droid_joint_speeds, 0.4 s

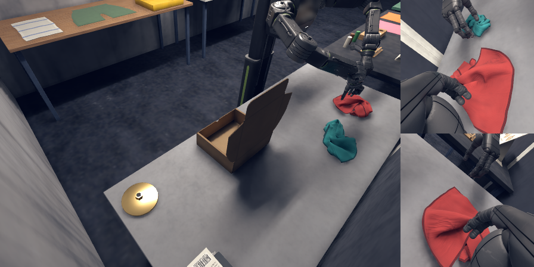R joints 83 41 -105 91 110 -40 -43, 518 -98 110, -1 0 -100, 19 98 0, 58, tips 13 4 105, 20 75 106, 5 75 105, -8 33 55, -18 33 50. L joints 94 53 -121 112 72 -27 14, 479 143 109, 0 0 -100, -60 80 0, 58, tips 13 -4 105, 20 -75 106, 5 -75 105, -9 -34 55, -18 -33 50. Torso joints 763. Base. Camera 693 -1319 796, -51 48 -71, 68 74 1

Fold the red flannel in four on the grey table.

[-0.29, -0.35, 0.21, -0.65, 0.25, -0.41, -0.87, 0.50, 0.000, 0.019, 0.000, 0.000, -0.017, 0.000, 0.000, -0.016, 0.000, 0.000, 0.000, 0.000, 0.000, 0.000, 0.000, -0.19, -0.22, -0.03, -0.36, 0.46, 0.18, -0.65, 0.50, 0.000, -0.019, 0.000, 0.000, 0.016, 0.000, 0.000, 0.018, 0.000, 0.000, 0.000, 0.000, 0.000, 0.000, 0.000, -0.001, 0.000, 0.000, 0.000]
